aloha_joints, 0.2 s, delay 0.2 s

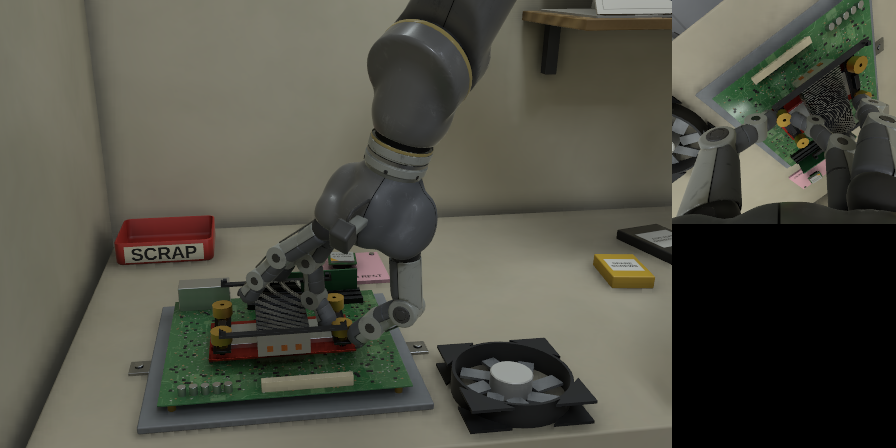R joints -37 28 -18 126 14 13 -3, 540 155 61, 29 2 -96, 95 8 29, 16, tips 0 -21 174, 30 98 175, 0 18 177, -30 98 175. Torso joints 764. Base. Camera 202 707 398, 50 -80 -34, -85 -53 0
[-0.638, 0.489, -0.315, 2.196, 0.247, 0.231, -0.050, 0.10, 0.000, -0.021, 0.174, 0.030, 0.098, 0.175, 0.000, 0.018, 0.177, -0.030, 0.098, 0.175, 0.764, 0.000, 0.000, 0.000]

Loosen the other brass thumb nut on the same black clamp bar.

[-0.899, 0.559, -0.558, 2.158, 0.297, 0.323, 0.250, 0.13, 0.000, -0.023, 0.174, 0.030, 0.100, 0.175, 0.000, 0.020, 0.177, -0.030, 0.101, 0.173, 0.764, 0.000, 0.000, 0.000]
